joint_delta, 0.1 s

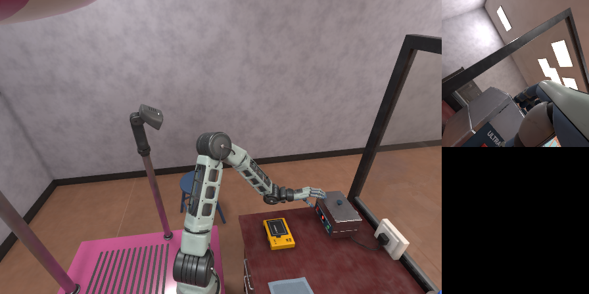R joints -71 35 -43 126 59 -60 -20, 854 152 99, 77 -35 -54, 57 -3 82, 69, tips 12 1 105, 18 83 106, 3 83 105, -11 83 102, -24 81 89. Camera 353 -554 911, 6 84 -54, 99 -11 -5

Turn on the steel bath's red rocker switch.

R490441500524473532491510t500492499i500502500m500503500r500502500l500504498
